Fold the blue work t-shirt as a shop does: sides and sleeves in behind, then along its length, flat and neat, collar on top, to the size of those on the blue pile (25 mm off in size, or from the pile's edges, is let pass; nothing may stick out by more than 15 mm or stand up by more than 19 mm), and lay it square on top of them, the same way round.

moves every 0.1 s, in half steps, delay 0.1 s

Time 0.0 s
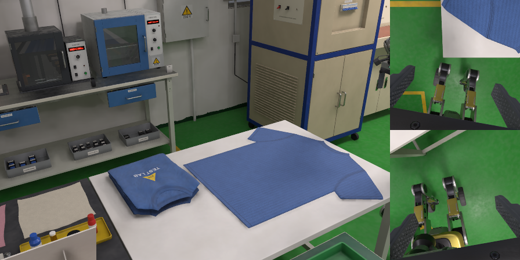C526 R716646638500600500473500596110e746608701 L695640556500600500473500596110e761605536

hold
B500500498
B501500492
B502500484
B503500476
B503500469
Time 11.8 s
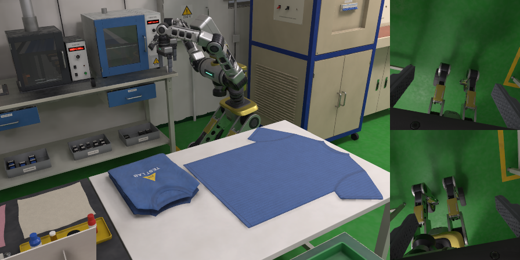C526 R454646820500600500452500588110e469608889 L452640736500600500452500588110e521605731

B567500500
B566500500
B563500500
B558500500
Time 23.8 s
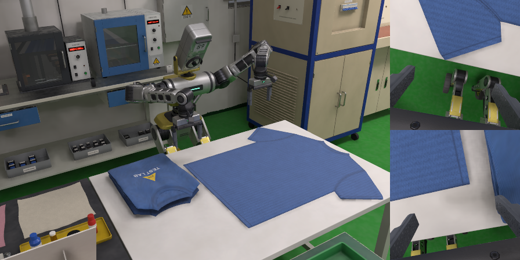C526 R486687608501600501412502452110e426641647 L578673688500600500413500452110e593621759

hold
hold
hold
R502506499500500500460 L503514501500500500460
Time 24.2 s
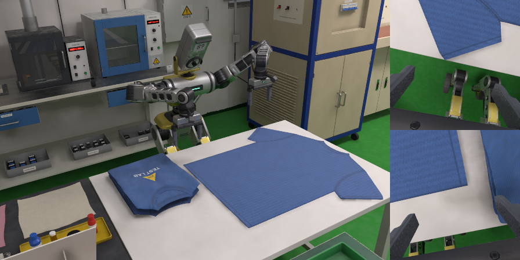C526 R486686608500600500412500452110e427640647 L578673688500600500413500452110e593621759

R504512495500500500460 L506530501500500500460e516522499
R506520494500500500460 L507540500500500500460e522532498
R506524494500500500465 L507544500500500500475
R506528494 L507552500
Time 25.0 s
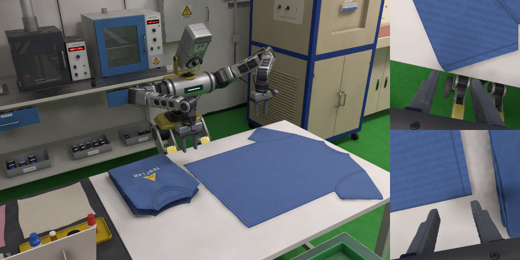C526 R488696605500600500412500452045e428644645 L580693688500600500413500452045e598630758

R503544501 L503560501
R500542500 L500554500
R499540498 L499548498
R499538498 L500542500
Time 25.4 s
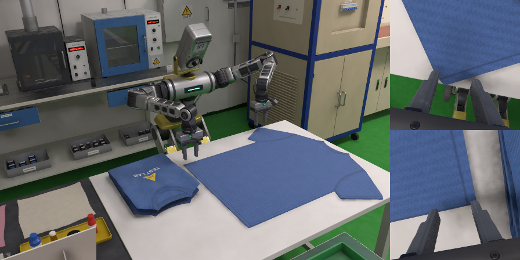C526 R489706605501600500412500452045e428647645 L581705688500600500412500452045e601636756

R500532500 L501536502
R500518500 L500520500
hold
R500500500
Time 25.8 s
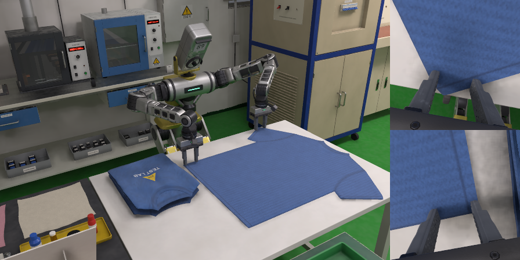C526 R488711605501600500412500452045e428650644 L581711688500600500412500452045e602639755

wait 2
R500502500 L500502500
R500504500 L500504500
R500506500 L500506500
R500506500 L500508500
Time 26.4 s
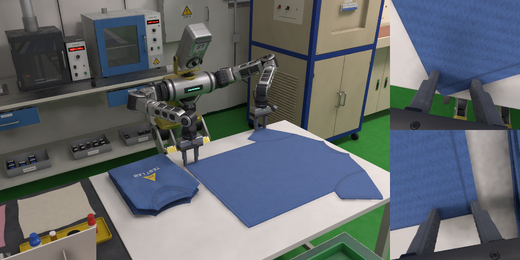C526 R488712605501600500412501452045e427650644 L581712688500600500412500452045e602639755

R500506500 L500508500
R500508500 L500506500
R500508500
R500508500 L500504500
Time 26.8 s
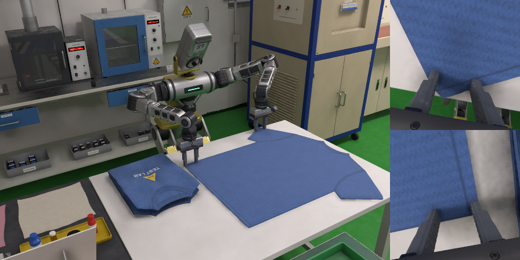C526 R488713605501600500412500452045e427651644 L581713688500600500412500452045e602640754

hold
L500506500
hold
L500506500500500500500
R500508500
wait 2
R503508501501500502497 L500506500500500500497
R507508503501500502496
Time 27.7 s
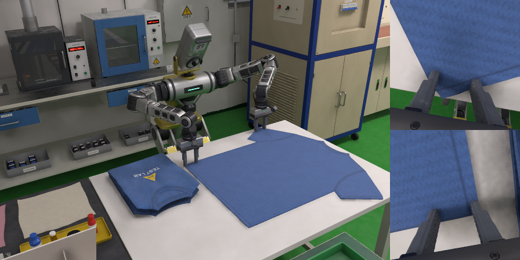C526 R489713605500600499412500452045e428651644 L581713688500600499412500452042e603640755

R508508505502500499508 L501506502502500499497
R509508506502500499497
R510508505 L501504502500500500497
R511508507501498502497 L501506502
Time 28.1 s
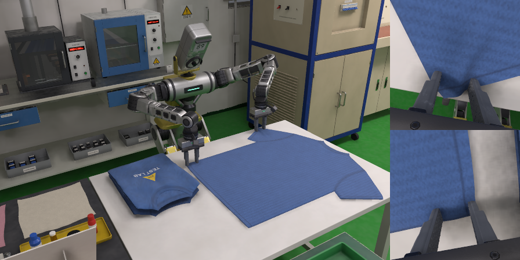C526 R490713606500600499412500453038e429651644 L581713688500600499412500452037e603640755

R511508507 L500506500502500499497
R510508508502500499497
R508508505 L501506502503500501497
R505508504502500499497
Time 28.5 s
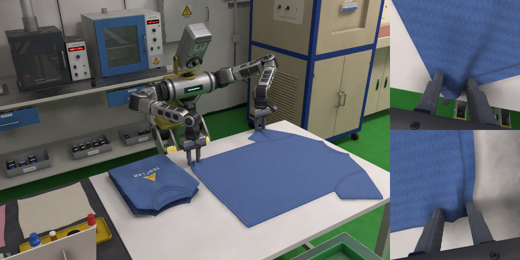C526 R492713607500600499412500452032e430651644 L580713688500600500412500452031e603640755

L501506502500500500497
R501508502501500502497
L501504502500500500497
R500508500503500501497
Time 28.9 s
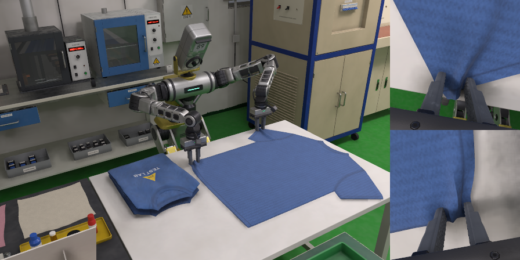C526 R492713607500600499412499452027e430651644 L581713688500600499412499452025e603640755

L500506500502500499497
R498508501502500499497
L501506502502500499497
R500508500500500500497
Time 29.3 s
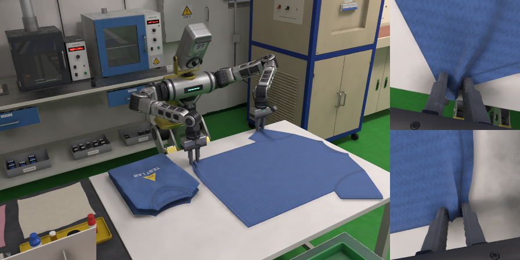C526 R492713607501600499412500452021e430651644 L580713688500600499412500452020e603640755

R501508502501500502500 L503506501500500500497
R501508502501500502497
L500506500503500501497
R498508501502500499497
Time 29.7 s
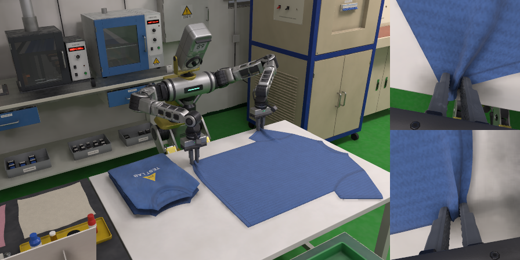C526 R492713607500600499412500452015e430651643 L581713688500600499412500452014e603640755

L501506502500500500497
R500508500501500502497
L501506502500500500497
R498508501501500502497
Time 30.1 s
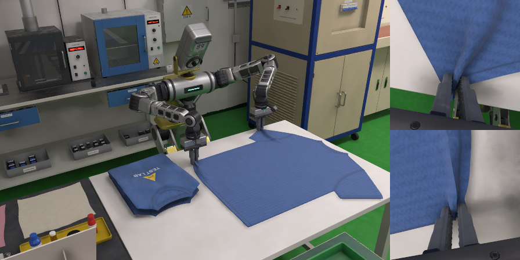C526 R493713607500600499412500452010e430651643 L581713688500600499412499452007e603640755

L500506500502500499497
R498508501502500499497
hold
hold
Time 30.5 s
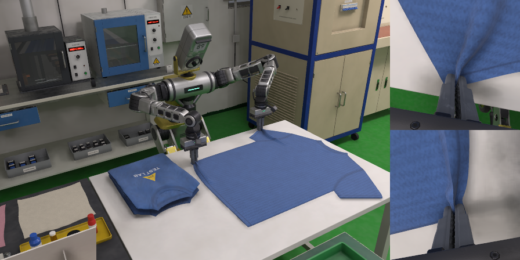C526 R492713607501600499412500453003e430651644 L581713688500600499412500452004e603640755

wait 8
R497500507 L499496506
R495492510 L496488509
R493486511501498502500 L496480512
R493482511501498502500 L494476513
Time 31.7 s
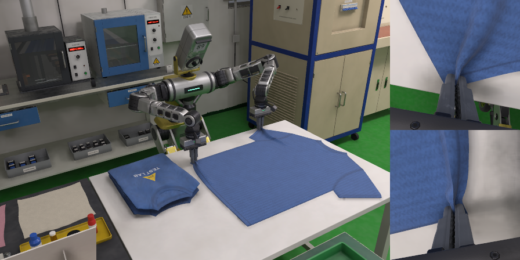C526 R492712608500600500412500453003e429650644 L580712689500600500412500452004e603640756

R492480514 L492476514
R492480517501500502500 L492480517503502501500
R490484518 L493480519
R489486521 L491482520
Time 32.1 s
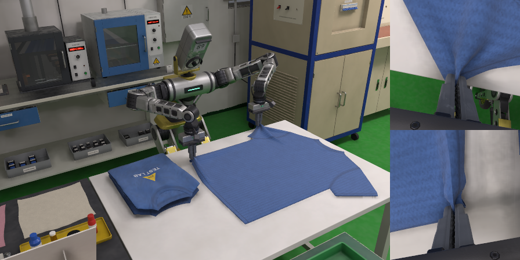C526 R490708611499600500412500452003e427648644 L579707692500600500412500452004e603639759

R487488525 L488484522
R485490526 L487484525
R486490527 L486484527
R485488528 L484484531e500492526
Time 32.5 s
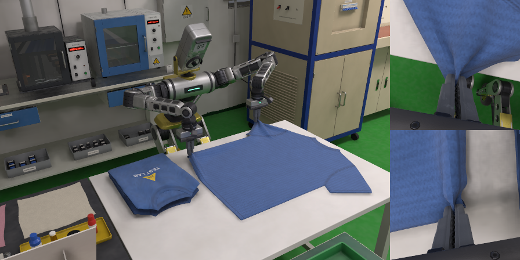C526 R487705617499600500412499452003e421647646 L576703697500600500412500453004e603638764

R482490532 L483484534
R482490535 L483486534
R481490538 L482486535
R481492538 L480488536
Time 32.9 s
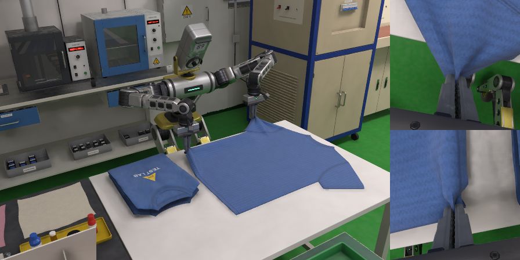C526 R484703623499600500412499452003e416646647 L573700703500600500412500453004e603637768

R480494536e472492512 L480488536
R480494536 L483490537
R479494539 L483490537
R479494539 L480492536
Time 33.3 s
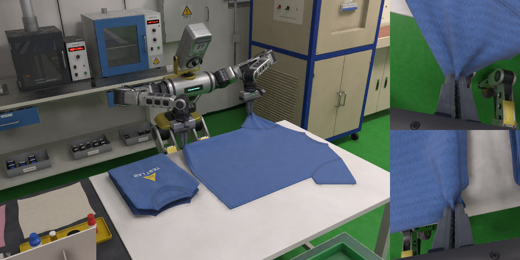C526 R479702631499600500412499452003e410645650 L568697711500600500412500453004e603638774

R482496535 L482494535
R483496534 L483496534e499502524
R482498532 L484496531
R484498531 L485496528
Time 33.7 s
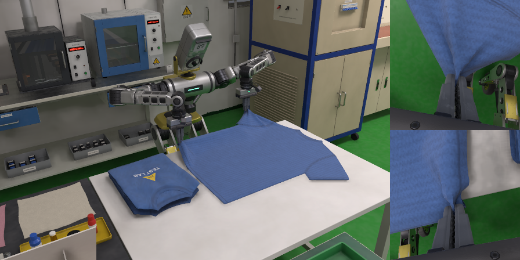C526 R475701638499600500412499452003e405646652 L564696719500600500412500453004e603639779

R485498528 L486498527
R486498527 L486498527
R485500526 L486498527
R486500523 L489500523
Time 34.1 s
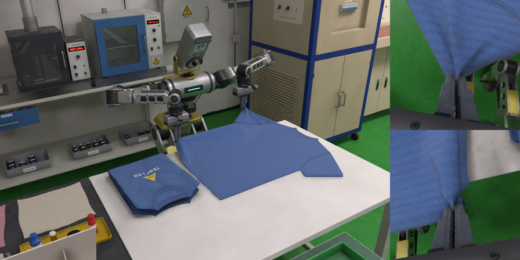C526 R472700645499600500412499452003e401647654 L561695725500600501412500453004e603641783

R492500514 L492502514
hold
L500500500
hold
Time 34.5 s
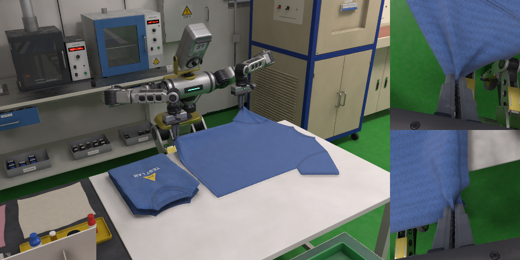C526 R470700648499600500412499452003e399647655 L559695728500600501412500453004e603642785

hold
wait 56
R501496497503500501500 L503488493
R502492496 L504476488501500502500
R503492493503500501500 L507470484
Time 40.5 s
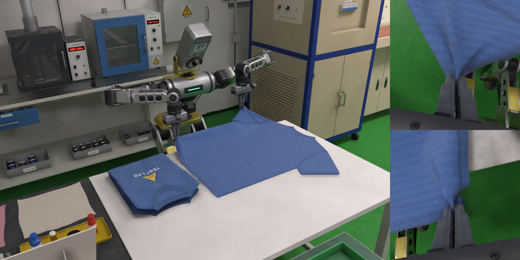C526 R470699647499600502412500452003e399647655 L560693726499600501412500453004e603641784

R503490493503500501500 L508470483503498501500e494478490
R503490493503500501500 L510470482504498502500e493478488
R505490492503500501500 L509470480504500502500e494480487
R506490491504500502500 L510470478
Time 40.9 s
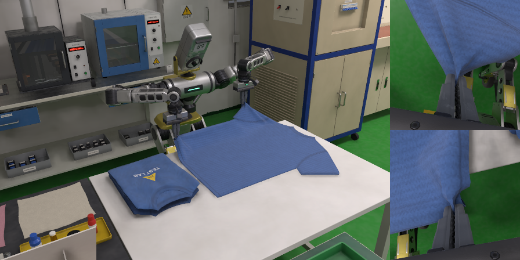C526 R471698646498600503412500452003e400646654 L562687723498600503412500452004e602638782

R507490489504500502500e514486496 L513468475503500501500
R506490487504500502500 L515468474504500502500
R506488487504500502500 L516468469504500502500
R508488486507500503500 L518466465507500503500
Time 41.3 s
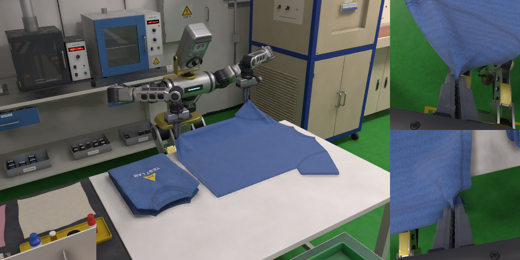C526 R472695644497600506412500452003e403644654 L565680718496600505412499452004e601634779

R510488482507500503500 L519464462507500503500
R511488479507500503500 L521466459507500503500
R511488479508500505500 L524468455507500503500e485476460
R511490479508500505500 L525472454508500505500e484478456
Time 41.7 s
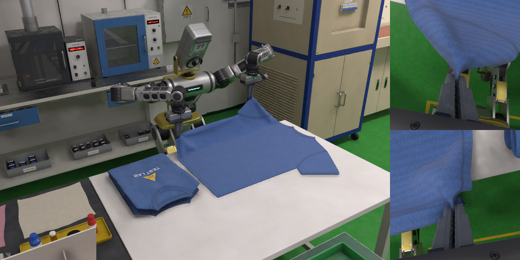C526 R475692639494599512412500452003e409642651 L570672708493599511412500452004e598628769

R511492479508500505500 L526476451509500504500e485482453
R511494477507500503500 L527482448507500503500
R511498477508500505500 L528486447507500503500
R512498478508500505500 L528488447507500503500
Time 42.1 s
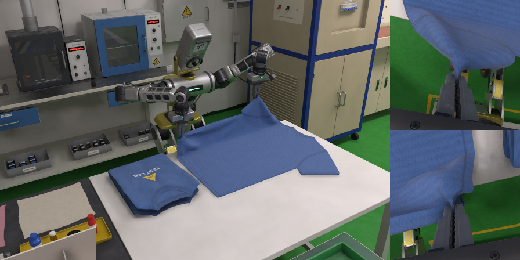C526 R477691635490598518412500452003e415642649 L576668697490598517412500452004e596625758

R512498478508500505500 L528492447507500503500
R512498478507500503500 L527494448507500503500
R511500479507500503500 L526496451507500503500e478500441
R510502482507500503500 L525498454507500503500e476502442
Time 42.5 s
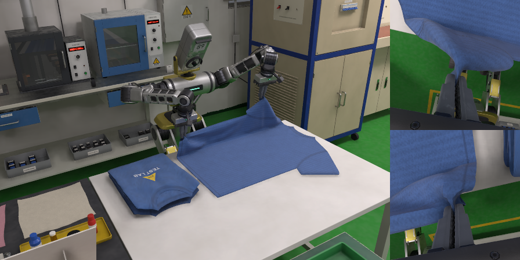C526 R480691630487596523412500452003e421642647 L582666686487597522412499452004e592626745

R510502482507500503500 L523502457507500503500e477508444
R508502483507500503500 L522506460507500503500e476512446
R508504483507500503500 L521508461507500503500e473514446
R507504484505500504500 L518510465506500501500e468506449
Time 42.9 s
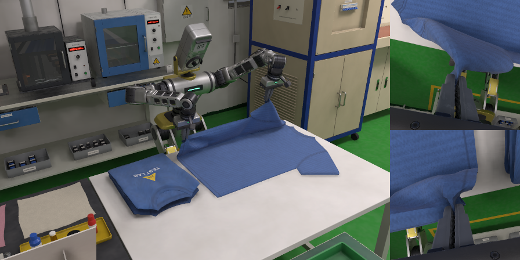C526 R482691627486595528412501452003e426643646 L586667679485595527412499452004e588627736

R506506487505500504500 L518512468506500501500e459500453
R507506489504500502500 L514514470504500502500e452498450
R506506487504498502500 L514514473504500502500e447500448
R507506489504498502500 L511510479e458504458
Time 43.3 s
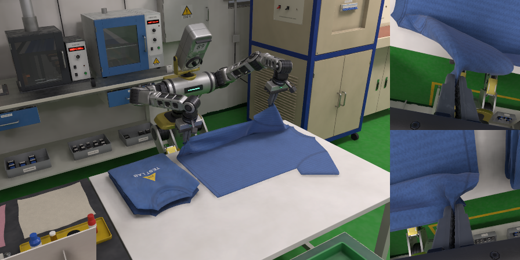C526 R483692624483594531412500452003e431644645 L590670672482594531412499452004e580628725

R505506490504500502500 L507504489e477504479
hold
hold
R500500500
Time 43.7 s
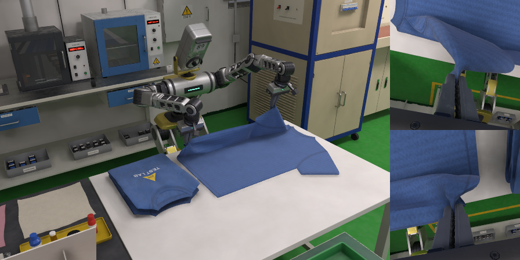C526 R484693622482593533412500452003e435645645 L591670670482593531412500452004e574629719

hold
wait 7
R496496505 L495494510
R493490511 L489488521e517476532
R492488514499500498500 L485482526497500499500e525474544
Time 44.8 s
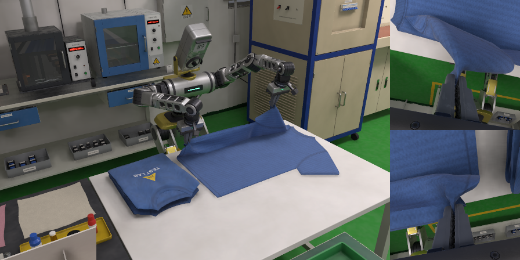C526 R484693622482593533412500452003e434645645 L591670670482593531412500452004e575628720

R493490516497500499500 L485484526e524478546
R492492517497500499500 L483484529499500498500e526480545
R490490518496500498500 L481484533499500498500e524482546
R489492521 L481486538497500499500e526486550
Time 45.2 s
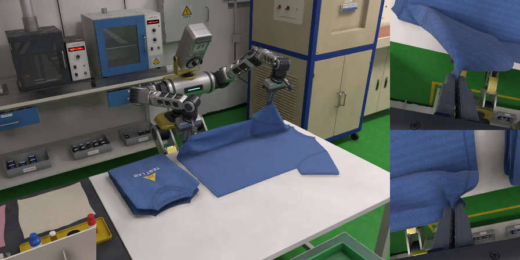C526 R482691626483593531412500452003e430643646 L587667676483594530412500452004e580623730

R489494523498500497500 L480486540497500499500e527490551
R487494525496500498500 L477488543497500499500
R485496526496502498500 L475492544497500499500
R485500526496502498500e470494509 L475496546496500498500
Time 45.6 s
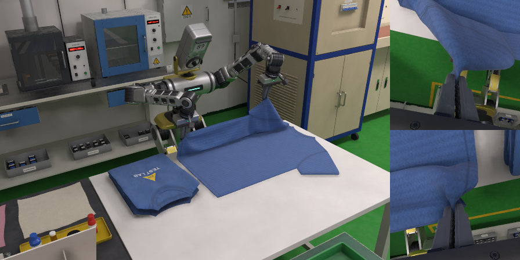C526 R480689631485595529413500452003e424642647 L583664685485595528412500452004e585620741

R487500525496500498500e471492511 L476500548496500498500
R487504525494500499500 L476504548496500498500
R487508525493500497500 L476510545496500498500
R487512525 L477512543496500498500
